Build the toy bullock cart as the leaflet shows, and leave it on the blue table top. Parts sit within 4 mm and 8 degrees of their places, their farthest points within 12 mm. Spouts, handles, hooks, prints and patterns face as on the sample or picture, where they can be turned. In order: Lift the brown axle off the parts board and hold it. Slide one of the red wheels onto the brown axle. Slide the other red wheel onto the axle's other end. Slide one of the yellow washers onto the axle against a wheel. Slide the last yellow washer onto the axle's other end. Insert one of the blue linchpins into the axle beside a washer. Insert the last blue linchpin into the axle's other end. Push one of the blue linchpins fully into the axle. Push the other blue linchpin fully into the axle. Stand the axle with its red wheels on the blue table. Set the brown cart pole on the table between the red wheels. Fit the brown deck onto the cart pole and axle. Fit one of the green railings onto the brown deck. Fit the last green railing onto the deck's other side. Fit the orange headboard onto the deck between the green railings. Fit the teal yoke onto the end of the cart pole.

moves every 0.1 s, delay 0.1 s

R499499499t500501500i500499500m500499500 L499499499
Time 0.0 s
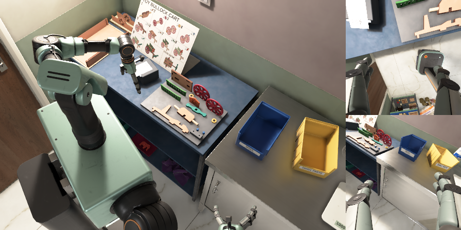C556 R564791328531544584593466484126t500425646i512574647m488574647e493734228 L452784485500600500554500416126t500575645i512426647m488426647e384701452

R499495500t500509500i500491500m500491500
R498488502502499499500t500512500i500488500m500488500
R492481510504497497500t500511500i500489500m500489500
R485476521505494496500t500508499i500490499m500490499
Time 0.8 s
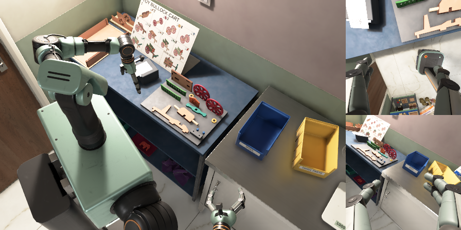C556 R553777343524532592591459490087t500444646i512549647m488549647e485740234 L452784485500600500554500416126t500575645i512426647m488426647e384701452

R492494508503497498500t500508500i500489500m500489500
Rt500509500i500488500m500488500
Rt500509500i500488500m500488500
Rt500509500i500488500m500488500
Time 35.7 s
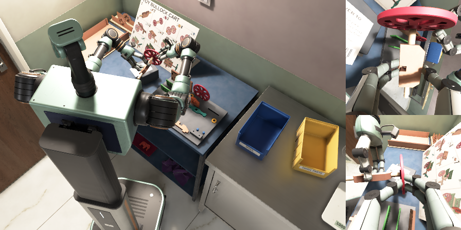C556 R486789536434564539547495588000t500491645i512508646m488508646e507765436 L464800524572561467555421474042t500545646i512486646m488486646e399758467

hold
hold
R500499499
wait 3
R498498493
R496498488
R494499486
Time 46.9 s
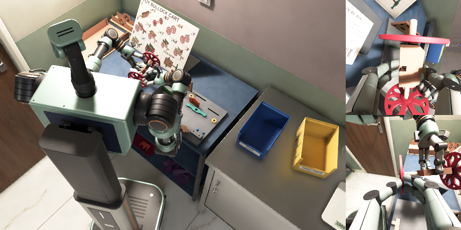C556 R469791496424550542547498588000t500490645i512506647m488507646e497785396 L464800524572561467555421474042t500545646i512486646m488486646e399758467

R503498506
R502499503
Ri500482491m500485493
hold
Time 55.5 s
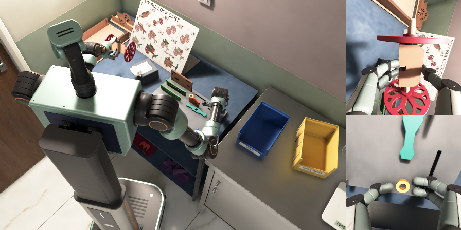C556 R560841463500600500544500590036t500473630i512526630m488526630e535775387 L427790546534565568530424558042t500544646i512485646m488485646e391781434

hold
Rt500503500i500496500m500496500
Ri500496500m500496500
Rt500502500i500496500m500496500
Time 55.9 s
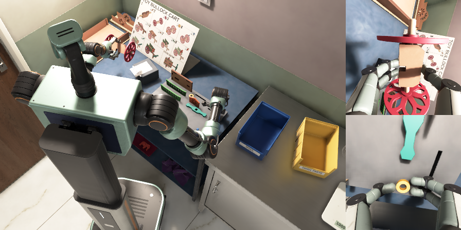C556 R560841463500600500544500590026t500478629i512521630m488520630e535775387 L427790546534565568530424558042t500544646i512485646m488485646e391781434

R500500499t500503501i500496501m500496501
Rt500504501i500496501m500496501
Rt500501500i500496500m500499500
Rt500498500i500495500m500501500
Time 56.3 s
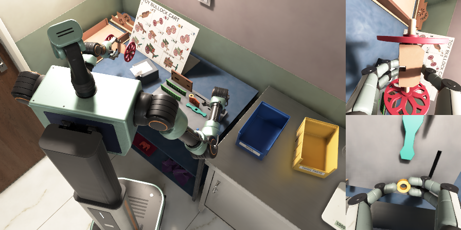C556 R560841463500600500544500590019t500480630i512516631m488517631e535775387 L427790546534565568530424558042t500544646i512485646m488485646e391781434

Rt500501499i500499499m500498499 L500499499
Rt500504498i500499499m500497499
Rt500505498i500499499m500496499
Ri500498499
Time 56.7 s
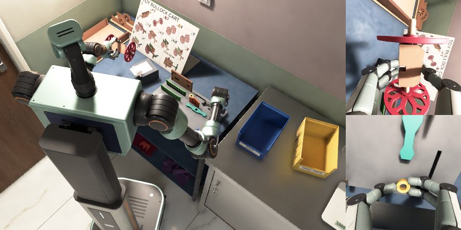C556 R560841463500600500544500590019t500480629i512515630m488516630e535775387 L427790546534565568530424558042t500544646i512485646m488485646e392781434

R499497498
R499493498t500504499
R500488499
R500487499
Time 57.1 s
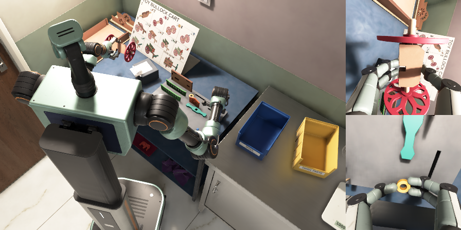C556 R560840463500600500544500590018t500480629i512516630m488516631e536774387 L427790546534565568530424558042t500544646i512485646m488485646e392781434

R499490499
hold
hold
hold
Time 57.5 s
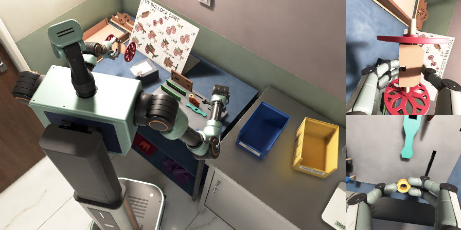C556 R560837463500600500544500590018t500481629i512516630m488516631e537774386 L427790546534565568530424558042t500544646i512485646m488485646e392781434

R498492501501500502500
R494484503503500504500
R483477509506499508500
R471474516507499513500
R465474521508500515500
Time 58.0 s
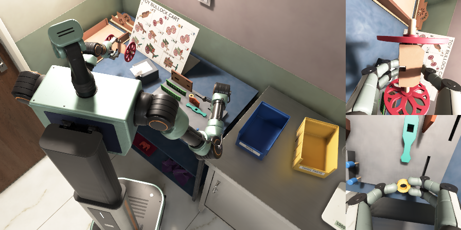C556 R557831465493600504544499590018t500481629i512516630m488516631e540772385 L427790546534565568530424558042t500544646i512485646m488485646e392781434

R461475523508500515500
R460476524508499515500
R459476525509499515500
R460478525508500514500
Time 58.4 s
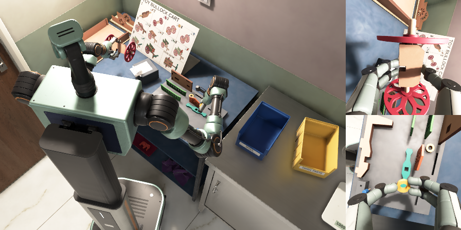C556 R540820475472595516543498590018t500481629i512516630m488516631e539772389 L427790546534565568530424558042t500544646i512485646m488485646e392781434

R459478526508500514500
R460480525508499514500
R459480526509499515500
R460482526508500514500
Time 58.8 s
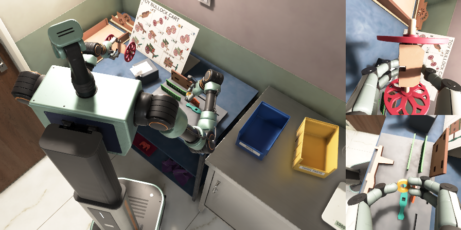C556 R522811487453584526543496590018t500481629i512516630m488516631e533775395 L427790546534565568530424558042t500544646i512485646m488485646e392781434

R459482526508500514500
R459482526509500514500t500503499i500497499m500495498
R459483527509500514500
R458484528509500515500
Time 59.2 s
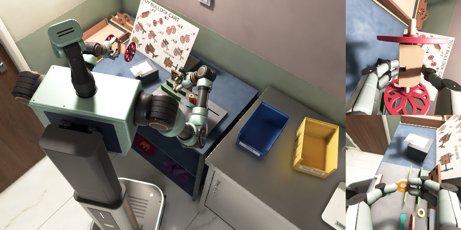C556 R505804499436569535544494590018t500480629i512516630m488516631e524778402 L427790546534565568530424558042t500544646i512485646m488485646e392781434

R459484528508500515500
R460485527508500514500
R460486528509500514500
R459487528509500515500
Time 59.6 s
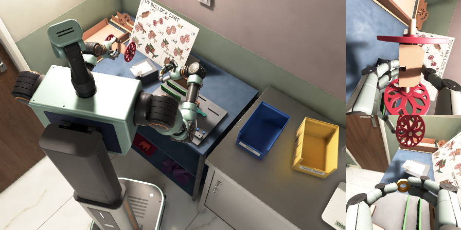C556 R487797512423548543545493589018t500480629i512516631m488516631e512779411 L427790546534565568530424558042t500544646i512485646m488485646e392781434

R458487529509500515500
R459489529509500514500
R459491529509500515500
R459493528509500514500
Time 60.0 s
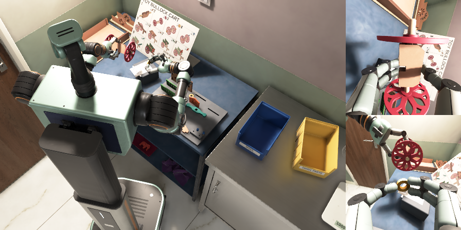C556 R469791526415524547546491588018t500480629i512515631m488516631e501777420 L427790546534565568530424558042t500544646i512485646m488485646e392781434

R461495525508501512500
R470497518505501508500
R480498510502500504500
R491498503
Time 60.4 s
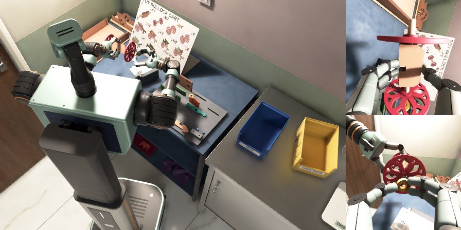C556 R452789537413504549548490587018t500480629i512515631m488516631e493771430 L427790546534565568530424558042t500544646i512485646m488485646e392781434

R498499500
hold
hold
hold
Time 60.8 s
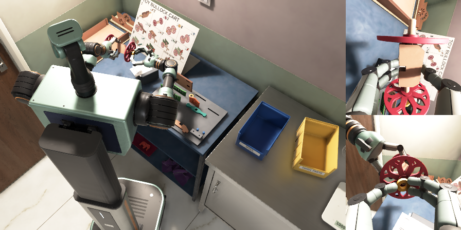C556 R450789538413503548548490587018t500480629i512515631m488516631e492770432 L427790546535565568530424558042t500544646i512485646m488485646e392781434

hold
hold
R501499497
hold
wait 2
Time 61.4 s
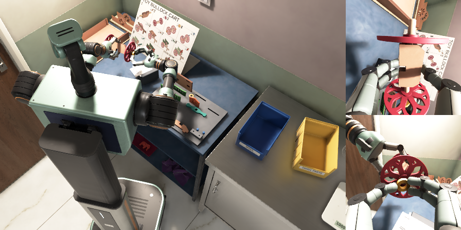C556 R450789538413503548548490587018t500480629i512515631m488516631e493770432 L427790546535565568530424558042t500544646i512485646m488485646e392781434

R500498499500502500500
R500498499500504500500
R500499499500504499500
R500499499500505499500
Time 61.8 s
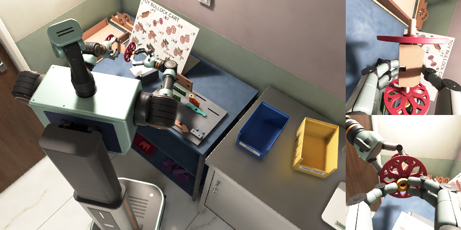C556 R451789538414503552551490585018t500480629i512515631m488516631e492771430 L427790546535565568530424558042t500544646i512485646m488485646e392781434

R500499499500505500500
R499499500500505500500
R499499500500505499500
R499499500500504499500
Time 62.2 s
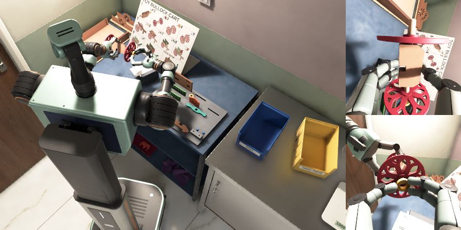C556 R450789539418504558557490581018t500480629i512515631m488516631e489773427 L427790546535565568530424558042t500544646i512485646m488485646e392781434

R497499500
R493498502
R493499502
R494499502
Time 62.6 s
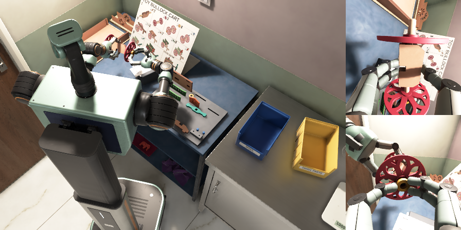C556 R449789540420504560559490580018t500480629i512515631m488516631e487774426 L427790546535565568530424558042t500544646i512485646m488485646e392781434

R497499500
hold
hold
hold
hold
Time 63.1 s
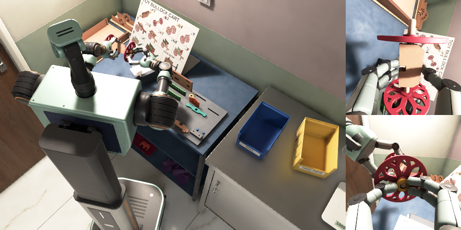C556 R448789540420504560559489580018t500480629i512516631m488516631e487773427 L427790546535565568530424558042t500544646i512485646m488485646e392781434

hold
R500500501 L500499501
R499501503 L501500502
R498501505 L501501504
R497502507 L502502505
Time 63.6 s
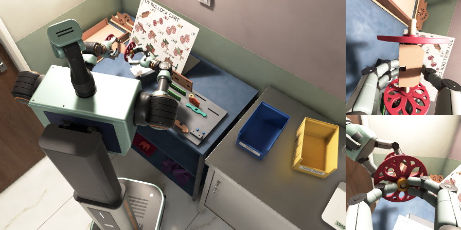C556 R447790541420505560559490580018t500480629i512516631m488516631e487773428 L427790547535565568530424558042t500544646i512485646m488485646e391781434

R497502508 L502502506
R496503508 L502503507
R496503509 L501503506
R496502509 L501502505
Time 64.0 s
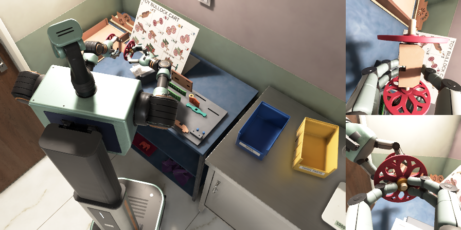C556 R446792546420504560559489580018t500480629i512516631m488516631e488769432 L427792551535565568530424558042t500544646i512485646m488485646e391780437

R496501507 L501501505
R496501505 L501501504
R497500503 L501500502
R498499501
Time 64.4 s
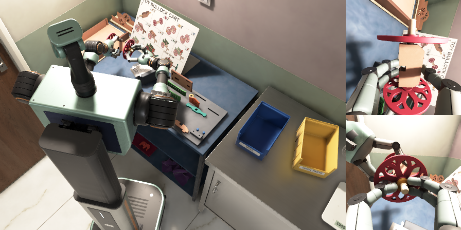C556 R444793549420504560559489580018t500480629i512516631m488516631e489765438 L428793553535565568530424558042t500544646i512485646m488485646e391779439

R499499499 L500499499
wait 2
Rt500502500m500497498
Rt500501500i500499500m500499499
R501499498t500499500i500501500m500501500
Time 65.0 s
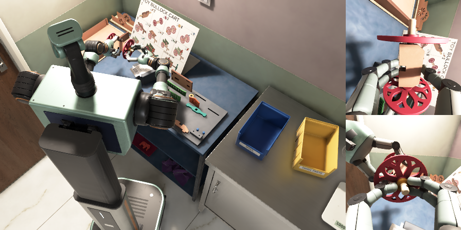C556 R444793550420505560559489580018t500480629i512516631m488516631e489764439 L428794553535565568530424558042t500544646i512485646m488485646e391779439

R502499497t500498500i500502500m500502500
R504498495t500496500i500504500m500504500
R509498492t500495500i500506500m500506500
R516498486t500494501i500509500m500509500
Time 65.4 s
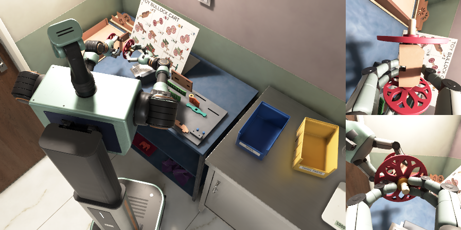C556 R445793549420504560559489580022t500478629i512517631m488518631e489765438 L428794553535565568530424558042t500544646i512485646m488485646e391779439

R523497481t500495500
R530496476497501497500t500497500 L499499496500502500500
R534494473494502495500 L497499493499504501500
R539492468491503493500 L494500489497507502500
